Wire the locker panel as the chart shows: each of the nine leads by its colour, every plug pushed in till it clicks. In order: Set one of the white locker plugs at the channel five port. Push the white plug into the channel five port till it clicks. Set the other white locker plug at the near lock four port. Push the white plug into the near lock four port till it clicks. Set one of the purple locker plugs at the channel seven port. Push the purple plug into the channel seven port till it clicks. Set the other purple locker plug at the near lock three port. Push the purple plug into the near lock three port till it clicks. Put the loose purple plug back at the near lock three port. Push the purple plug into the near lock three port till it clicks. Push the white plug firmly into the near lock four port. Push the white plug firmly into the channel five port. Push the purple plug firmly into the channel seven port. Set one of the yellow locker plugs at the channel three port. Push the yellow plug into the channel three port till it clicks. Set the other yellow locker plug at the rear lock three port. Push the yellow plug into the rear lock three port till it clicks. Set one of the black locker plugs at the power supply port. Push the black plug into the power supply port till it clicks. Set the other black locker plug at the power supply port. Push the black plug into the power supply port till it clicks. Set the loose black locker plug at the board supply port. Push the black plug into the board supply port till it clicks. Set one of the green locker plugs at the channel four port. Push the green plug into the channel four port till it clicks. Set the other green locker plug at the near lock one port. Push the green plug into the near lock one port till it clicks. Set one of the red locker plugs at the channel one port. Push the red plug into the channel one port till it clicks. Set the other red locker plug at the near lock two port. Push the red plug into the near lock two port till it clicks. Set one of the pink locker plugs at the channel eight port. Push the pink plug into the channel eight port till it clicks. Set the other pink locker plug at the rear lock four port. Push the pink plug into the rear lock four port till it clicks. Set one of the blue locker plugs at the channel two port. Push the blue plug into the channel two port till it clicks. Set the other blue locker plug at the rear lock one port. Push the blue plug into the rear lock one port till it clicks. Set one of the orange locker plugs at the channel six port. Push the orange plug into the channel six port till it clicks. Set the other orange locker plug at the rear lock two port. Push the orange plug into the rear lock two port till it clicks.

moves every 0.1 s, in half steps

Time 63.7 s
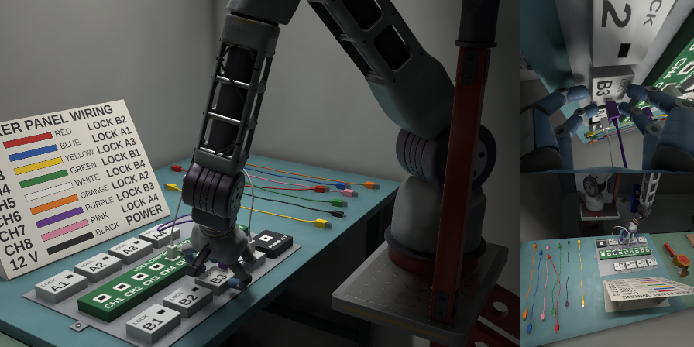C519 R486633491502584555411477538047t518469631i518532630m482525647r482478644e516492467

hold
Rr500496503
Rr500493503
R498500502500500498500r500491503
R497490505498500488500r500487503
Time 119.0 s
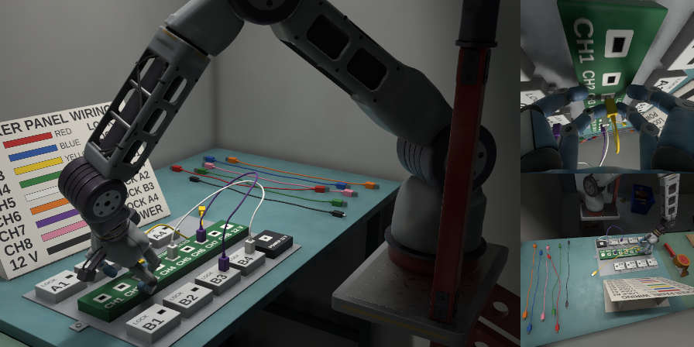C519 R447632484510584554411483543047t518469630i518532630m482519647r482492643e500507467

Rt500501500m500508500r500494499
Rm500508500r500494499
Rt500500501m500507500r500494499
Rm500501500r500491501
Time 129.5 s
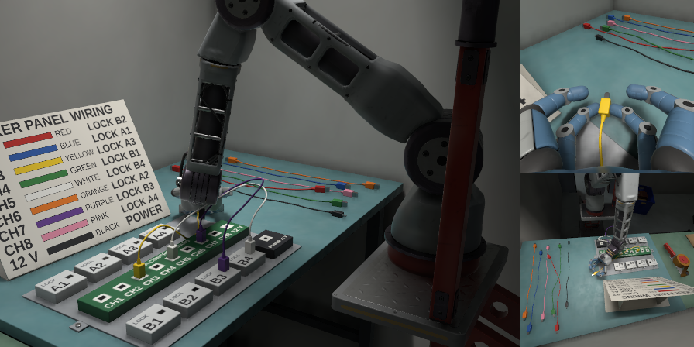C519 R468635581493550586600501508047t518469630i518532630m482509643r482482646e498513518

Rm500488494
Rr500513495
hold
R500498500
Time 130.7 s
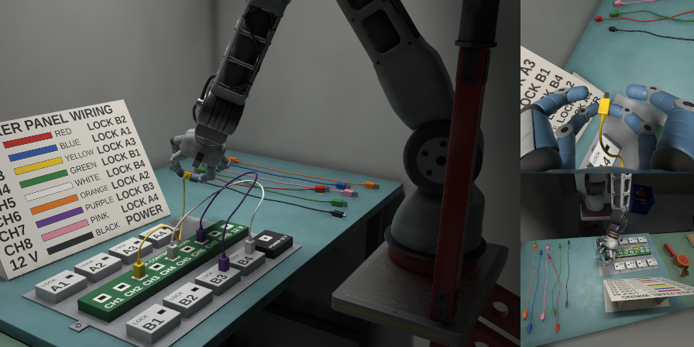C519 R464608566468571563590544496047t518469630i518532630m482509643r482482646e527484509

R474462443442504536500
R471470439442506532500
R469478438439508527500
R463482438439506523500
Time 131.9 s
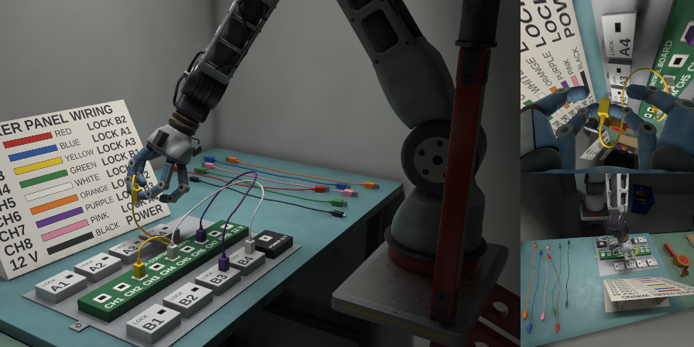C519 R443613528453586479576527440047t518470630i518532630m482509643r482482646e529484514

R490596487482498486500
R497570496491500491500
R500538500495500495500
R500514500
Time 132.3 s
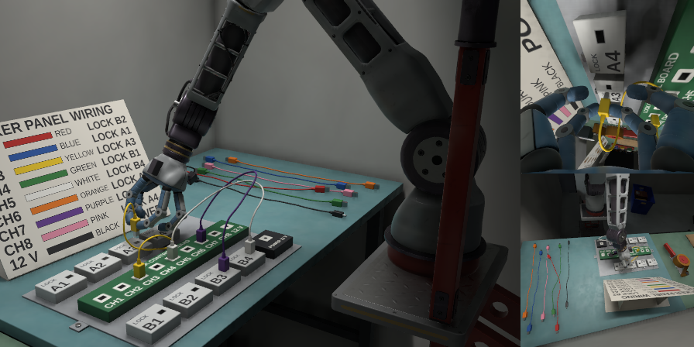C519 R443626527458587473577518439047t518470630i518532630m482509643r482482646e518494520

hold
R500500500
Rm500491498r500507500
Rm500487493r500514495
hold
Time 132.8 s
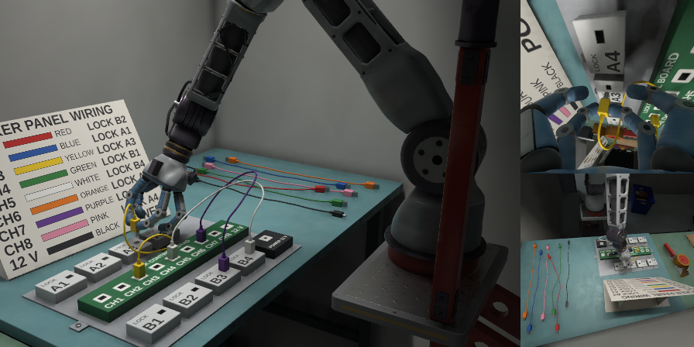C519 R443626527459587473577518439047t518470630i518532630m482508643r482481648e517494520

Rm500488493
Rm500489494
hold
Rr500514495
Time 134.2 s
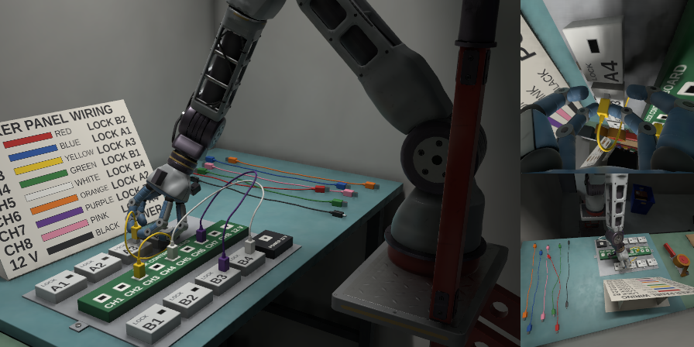C519 R443631527453585474574522437047t518470630i518532630m482508642r482481647e516496521

R498518498
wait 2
R500504500
hold
Rm500508501r500494500
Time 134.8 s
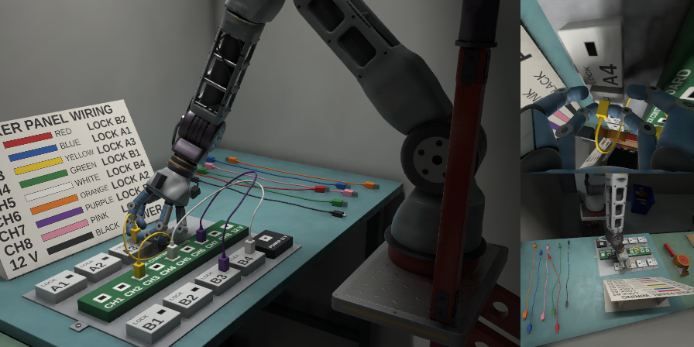C519 R443633527453584474574522437047t518469630i518532630m482507641r482481647e514497522

Rm500506499r500492500
Rr500492499
Rm500508500r500493500
Rm500513504r500499500
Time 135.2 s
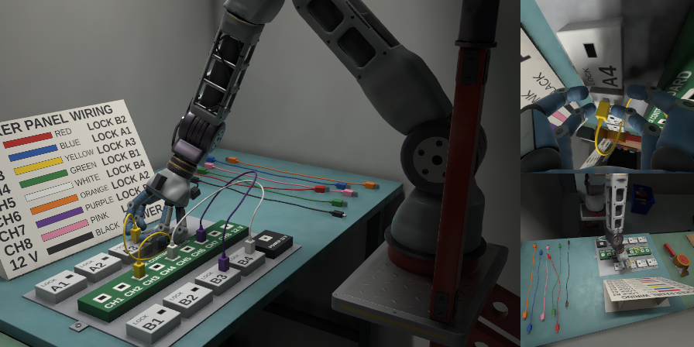C519 R443633527453585474574522437047t518469630i518532630m482513640r482473646e514498522

Rm500509504r500502500
Rm500505503
Rm500502503
Rm500502503
Rm500502502r500501500
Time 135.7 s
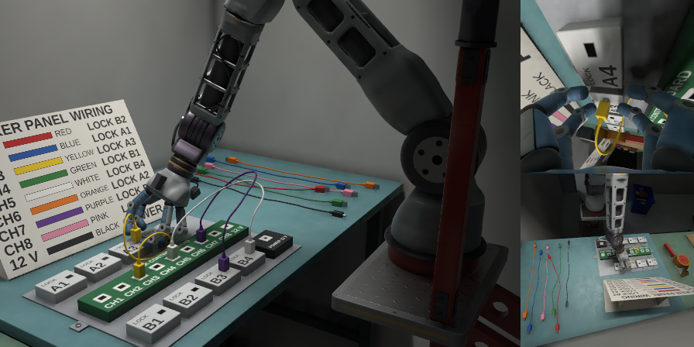C519 R443633527453585474574522437047t518470630i518532630m482523645r482475647e514498522

Rm500503502
Rm500505502
hold
R498500500500500498500m500507502
R496488501491500491500m500508502
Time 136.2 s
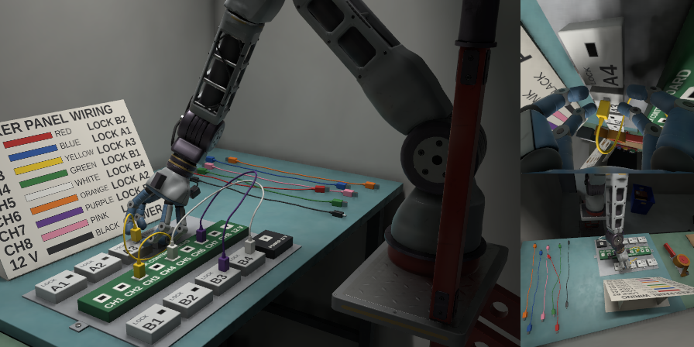C519 R443632527454585473575520437047t518470630i518532630m482525647r482475646e514498522

R492476503482500484500m500509502
R493470507477500481500m500501500
R497472506477500481500m500496499
R499482504486500488500m500494499
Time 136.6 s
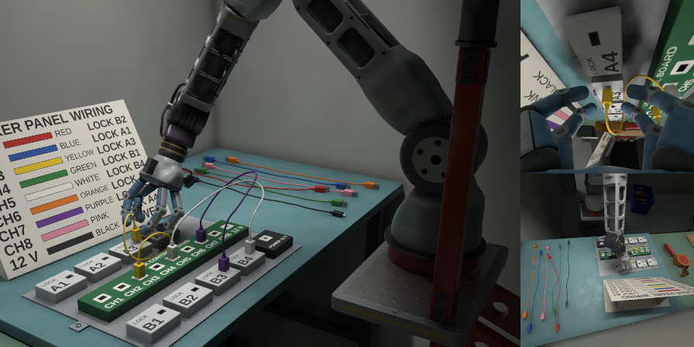C519 R442627528465585460576500435047t518470630i518532630m482528648r482475646e515498524

hold
hold
Rm500499499
Rm500491499r500508500
Rm500492500r500507501
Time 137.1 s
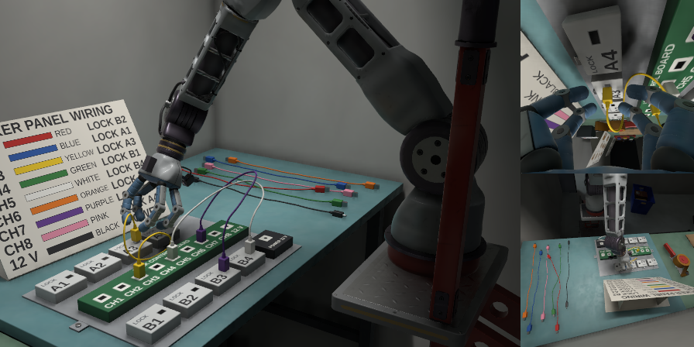C519 R442626528466585460576500435047t518470630i518532630m482524647r482476647e515499525

Rm500493501r500507501
Rm500492500r500508500
Rm500491499r500509499
Rm500490498r500510498
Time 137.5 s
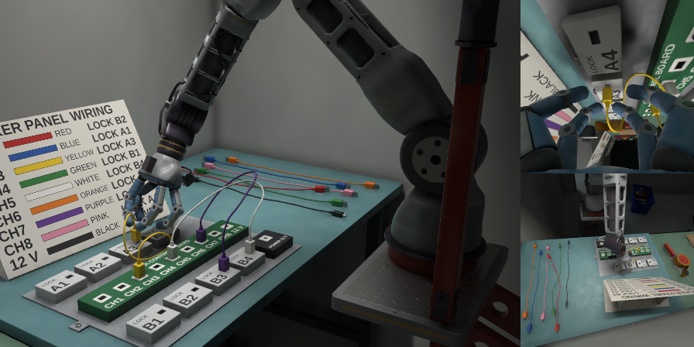C519 R442626528466585460576500435047t518470630i518532630m482513647r482486647e515499525

Rr500508499
Rr500505499
Rm500493498r500506498
Rm500490497r500509497
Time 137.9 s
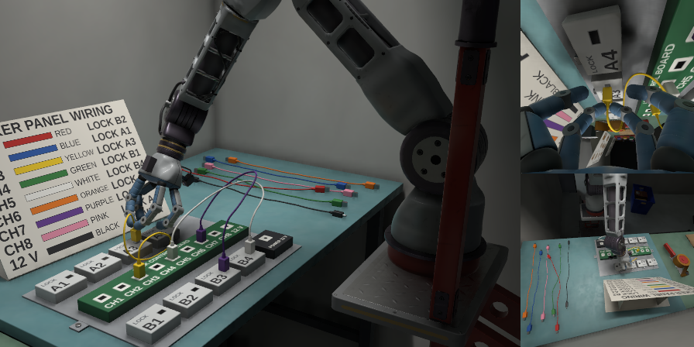C519 R442626528466585459576500435047t518470630i518532630m482510647r482491647e515499525

Rm500489496r500511495
Rm500488496r500513494
Rm500487494r500514494
hold
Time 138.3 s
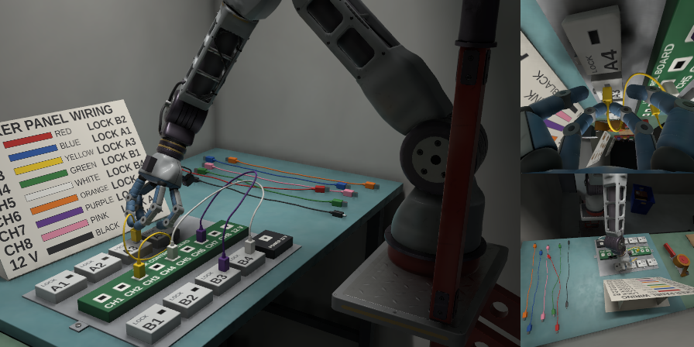C519 R442626528466585459576499435047t518470630i518532630m482510647r482492646e515499525

R498508498
R498516498
R500520498m500494498r500502499
R502524498m500490496r500502499
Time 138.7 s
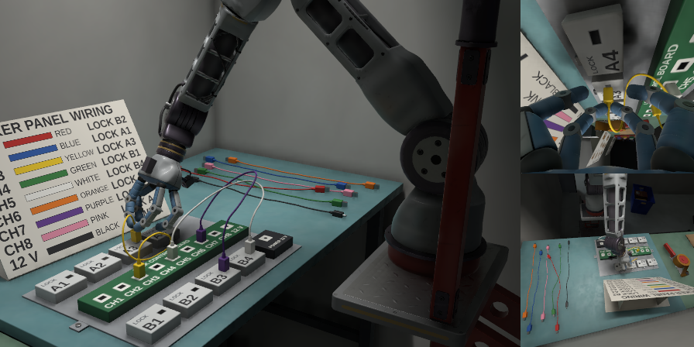C519 R442627528465584459576500435047t518470630i518532630m482512647r482493645e514499525

R501524496m500486494r500502499
Rr500503500
R502506498r500505501
R502500500r500507501
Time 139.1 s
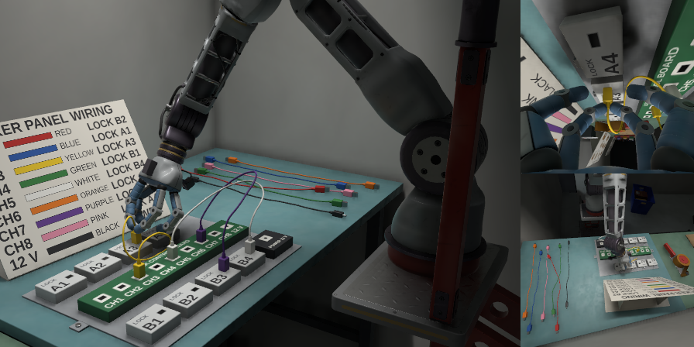C519 R442628528465584459576500435047t518469630i518532630m482511647r482492645e514500525

R502500500
hold
hold
Rm500507500r500493500
Rm500506499r500494499
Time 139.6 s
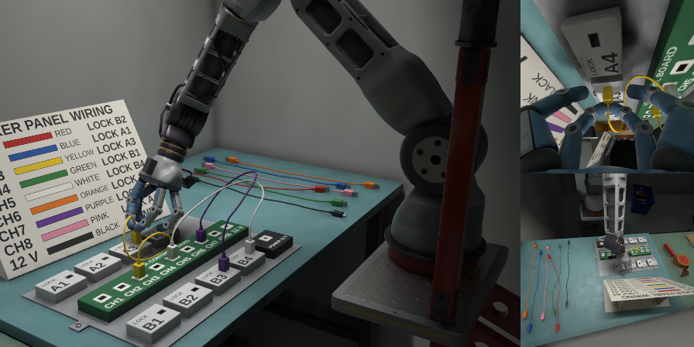C519 R442627528466585459576500435047t518470630i518532630m482510647r482492647e514499525

Rm500506499r500494499
Rm500507500r500493500
Rm500506501r500493501
Rm500504501
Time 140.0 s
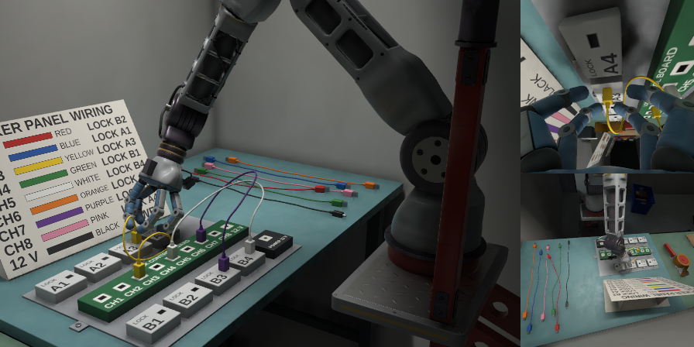C519 R442628528466585460576500435047t518470630i518532630m482518646r482484647e514499525

Rr500497500
hold
hold
R503474506501500504500
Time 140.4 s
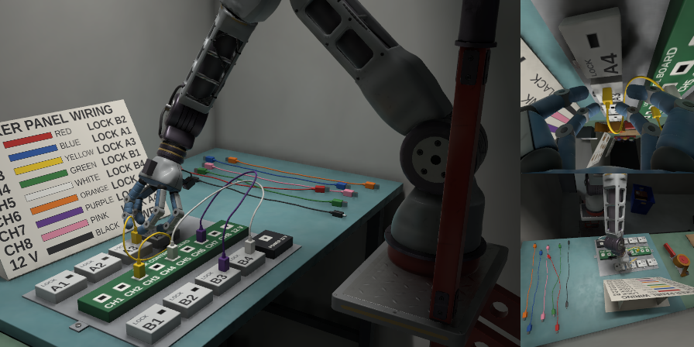C519 R442628528466585460576500435047t518470630i518532630m482520647r482481647e514499525

R508446513503502508500
R515414524506506511500
R519396532508510513500
R525386535513516518500
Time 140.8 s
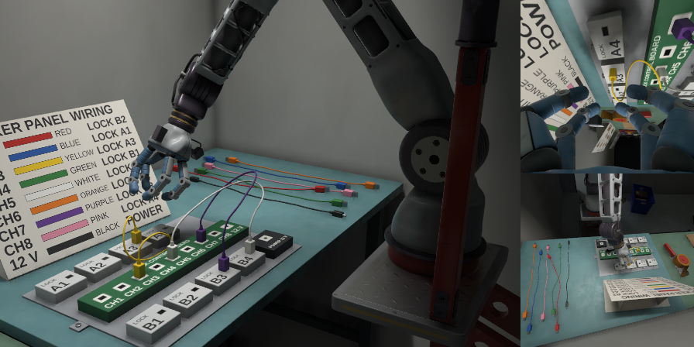C519 R445608534456583466572510431047t518470630i518532630m482520647r482481647e526489522

R530390538517524522500
R542398541523534521500
R553408545527540520500
R565422547534538515500
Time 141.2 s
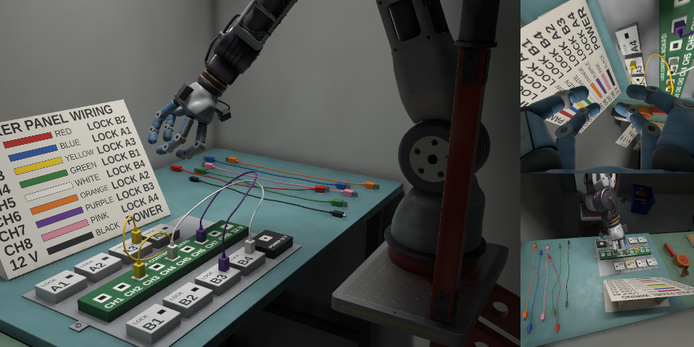C519 R455587544438578495549534420047t518470630i518532630m482520647r482481647e548475510

R574438552544532508500
R582458555552524497500
R584474555553516487500
R564488540542510486500
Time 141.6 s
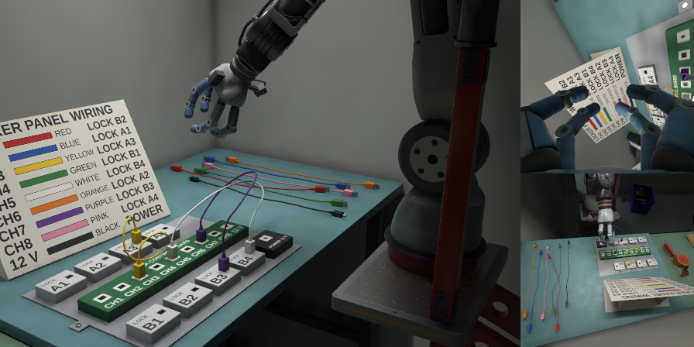C519 R472578556442575532539560430047t518470630i518532630m482520647r482481647e566469498

R542500524527506488500
R531508518518506487500
R530506516516506488500
R529502516516504488500
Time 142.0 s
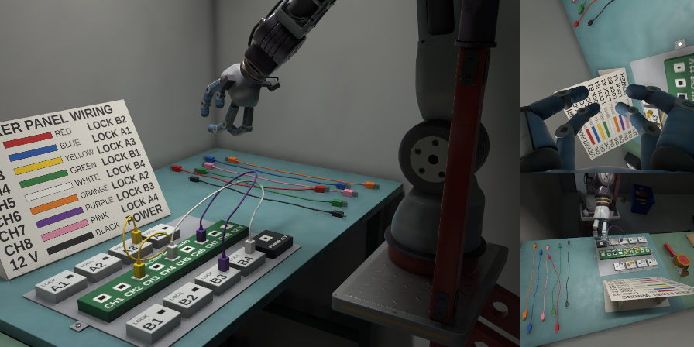C519 R480578561449574545541567438047t518470630i518532630m482520647r482481647e570468495

R529502516516504488500
R546506524520512483500
R571512534527524476500
R582516539524536470500
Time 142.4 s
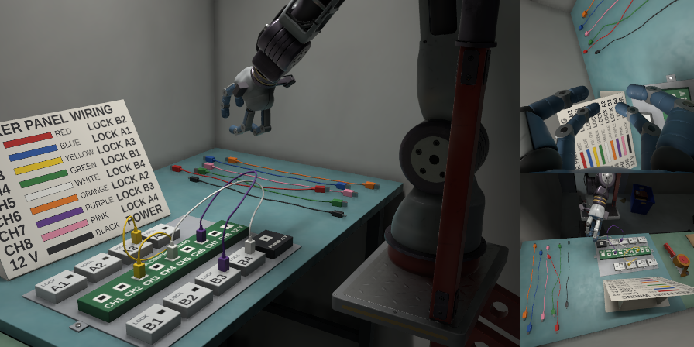C519 R492580567467571562544570444047t518470630i518532630m482520647r482481647e571468494

R582518537516544471500
R577520532508550471500
R571520529502552469500
R564522525498550470500
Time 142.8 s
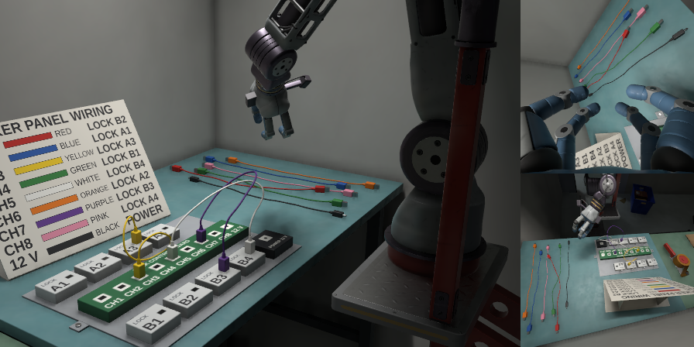C519 R510584574506571570537564432047t518470630i518532630m482520647r482481647e563469498

R560524524494550471500
R554528523490550471500
R550530523488550471500
R545532522486550474500
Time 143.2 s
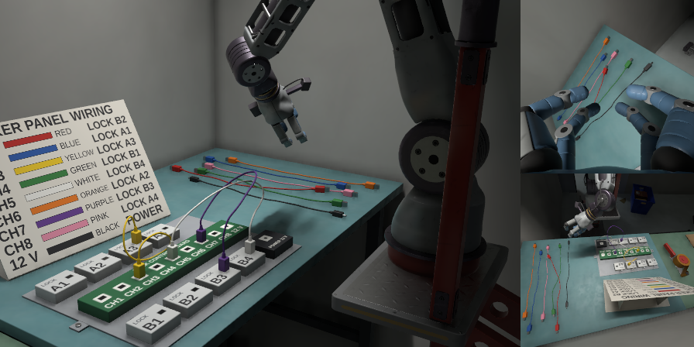C519 R523590579545570555521552417047t518470630i518532630m482520647r482481647e549474508

R543534520483548476500
R541538521479548479500
R537542519477548479500
R533546518475546481500
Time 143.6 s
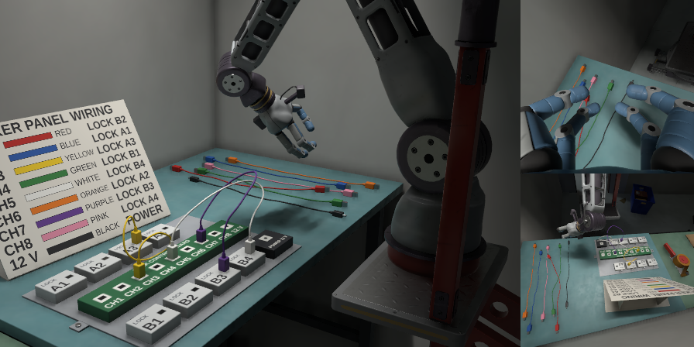C519 R531597581568568528500538407047t518470630i518532630m482520647r482481647e537483524

R533550518473546483500
R530554516472546486500
R526560515470544488500
R524568513466542491500
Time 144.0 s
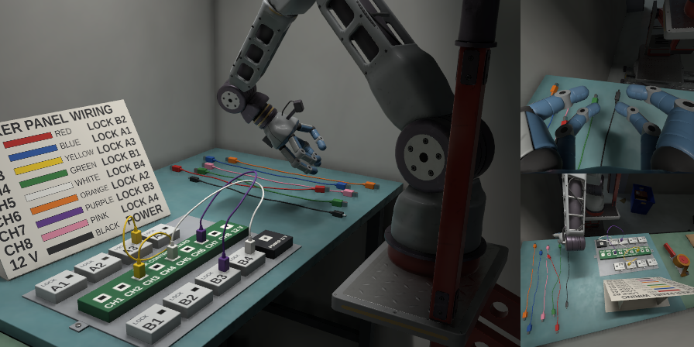C519 R538610584578561483467516407047t518470630i518532630m482520647r482481647e530498544

R522578511464542491500
R515576508471534494500
R509566505479522495500
R504542501488512498500
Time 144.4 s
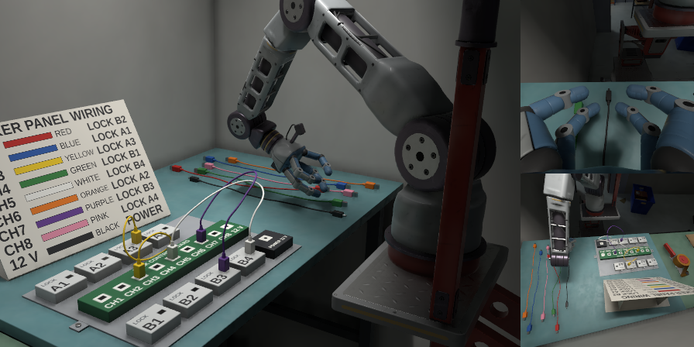C519 R541625584574551455448500415047t518470630i518532630m482520647r482481647e529518562

R500518500
hold
hold
R502502500
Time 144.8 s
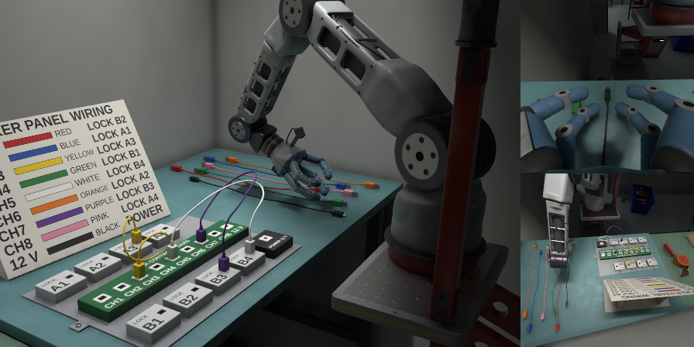C519 R541626584573550454447499415047t518470630i518532630m482520647r482481647e528520564

R511508494
R522516487500504498500
R533528479
R541538474500504500500
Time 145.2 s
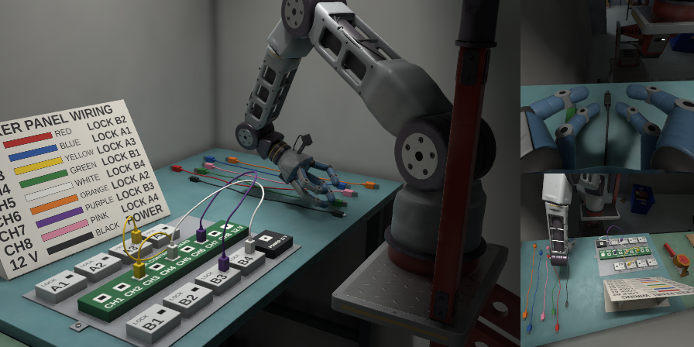C519 R546630581573550453445500416047t518470630i518532630m482520647r482481647e530521565

R533536479502504500500
R520530487
R509518493
hold
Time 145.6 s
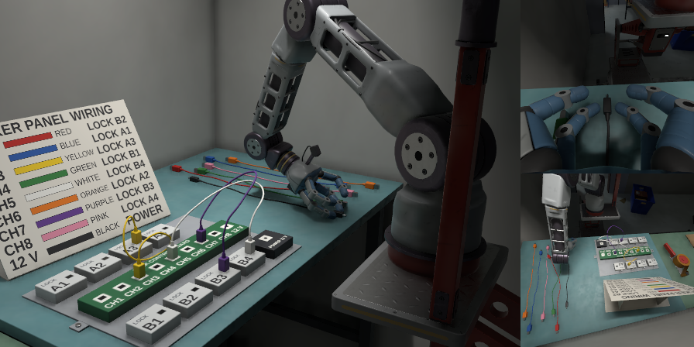C519 R550635578572550452444500417047t518470630i518532630m482519646r482481647e531523567

Rr500499500
Rm500501501
Rm500494501r500507500
Rm500487496r500514495
hold
Rm500489495
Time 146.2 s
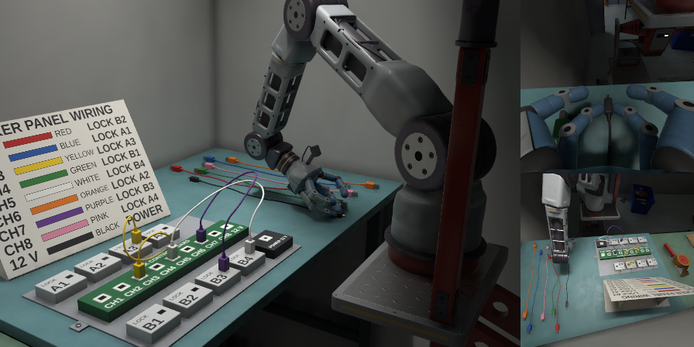C519 R550635578572550452444500417047t518469630i518532630m482514645r482489644e531522567

Rm500493497
Rr500505498
hold
hold
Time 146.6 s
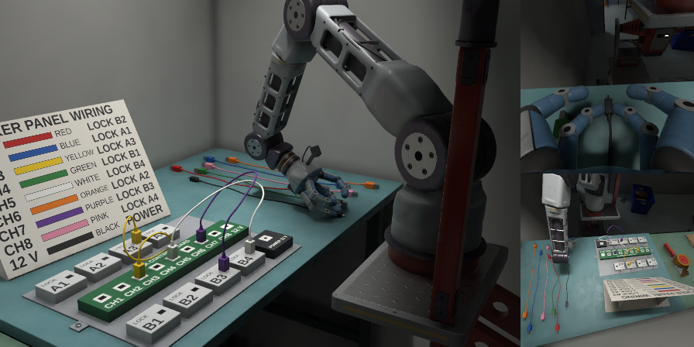C519 R550635578572550452444500417047t518469630i518532630m482514645r482489644e531523567

hold
hold
R495476509505500503500m499493498
R490452516511496507500m499494498
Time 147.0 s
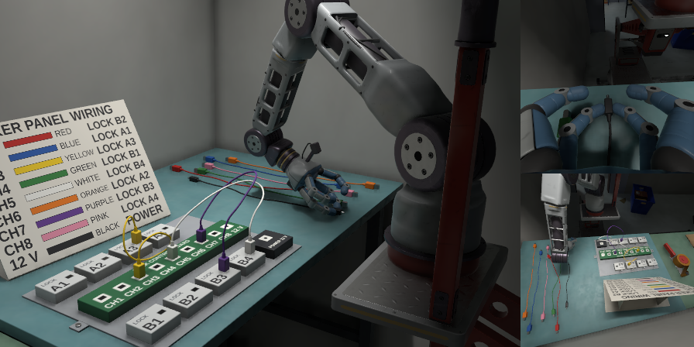C519 R549632579571552453444501417047t518469630i518532630m482514645r482489644e531521566

R486444514519478507500m499493498
R479454509525460505500m499492497
R478462505525450505500m499492497
R478470505523446505500m499491497r500506498
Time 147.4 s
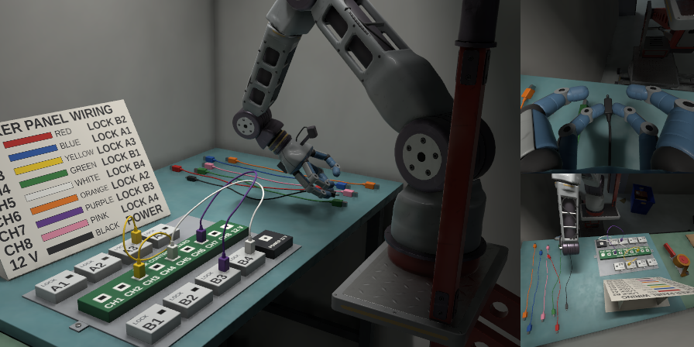C519 R546623582578561485471514405047t518470630i518532630m482514645r482489644e530507553

R478476503521444507500m499491497
R478478501518442510500m499491497
R478478501514442512500
R476480499512440516500
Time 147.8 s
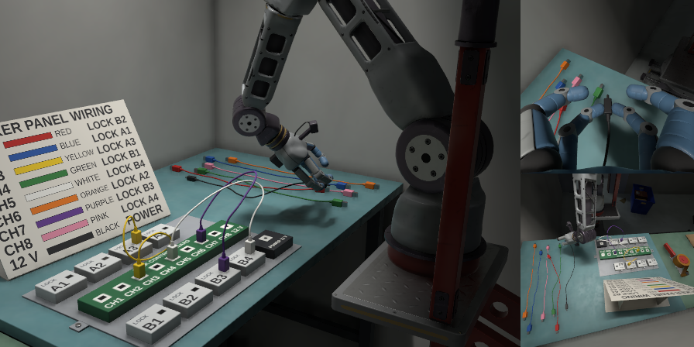C519 R541618584570567526511526404047t518470630i518532630m482513645r482488644e529495538

R476484499509440521500
R476486499505442523500
R473488498502444526500
R471488496498444529500
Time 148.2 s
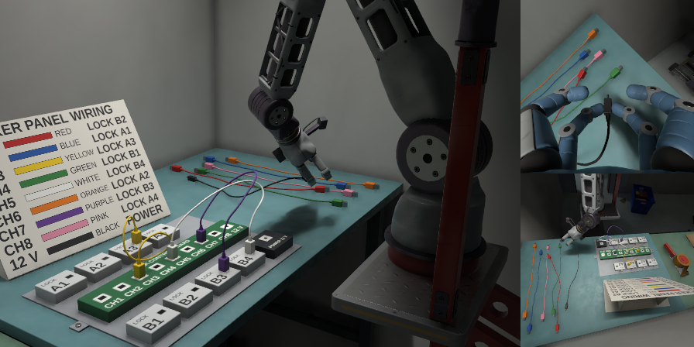C519 R534616584539575553545534418047t518470630i518532630m482513645r482488644e538484526

R471490494492446531500
R468492490486450532500
R466496485479462537500
R465498481474476544500
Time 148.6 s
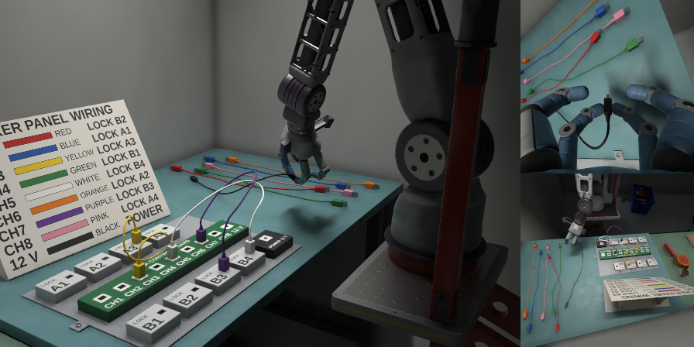C519 R526615581501587550560540430047t518470630i518532630m482513645r482488645e552476519

R466500474466494547500
R469504466456508548500
R468506462452512547500
R472510455451508541500
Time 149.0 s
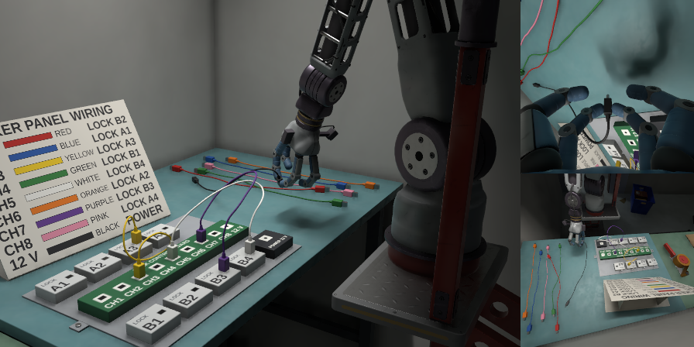C519 R518616572471593522544533417047t518470630i518532630m482513645r482488645e560474520

R473514449452492529500
R472514447454474520500
R476518445459456510500
R479522436464448503500
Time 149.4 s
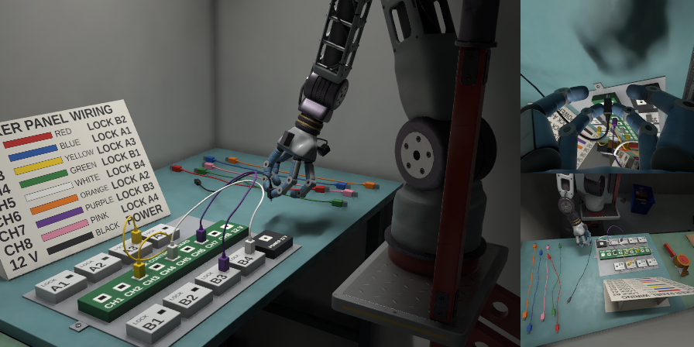C519 R512619558460590484560512421047t518470630i518532630m482513645r482488645e559478529

R484530415471458496500
R488534401479470493500
R486530413485480492500
R485524437489484493500
